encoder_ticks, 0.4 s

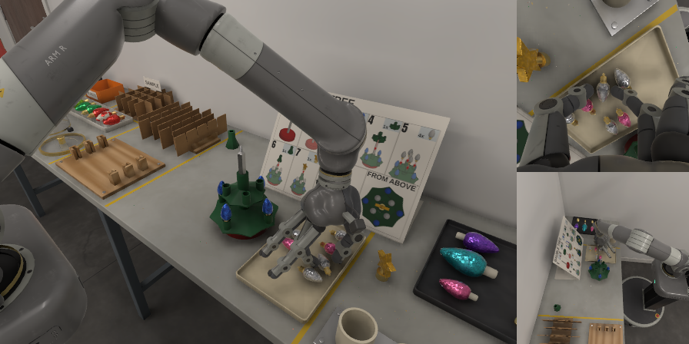R joints -16 57 -53 98 27 64 143, 557 -232 38, -13 -9 -99, -83 56 6, 30, tips 0 -29 175, 30 121 160, 0 24 177, -30 123 158. Torso joints 743. Base. Camera 127 -452 571, 60 57 -56, 68 -73 -2
1866,2694,1448,3165,2351,2773,3680,30,0,-29,175,30,121,160,0,24,177,-30,123,158,743,0,0,2048

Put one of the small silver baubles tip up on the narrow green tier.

1869,2702,1453,3166,2363,2763,3680,30,0,-28,177,30,124,157,0,25,178,-30,124,157,743,0,0,2048
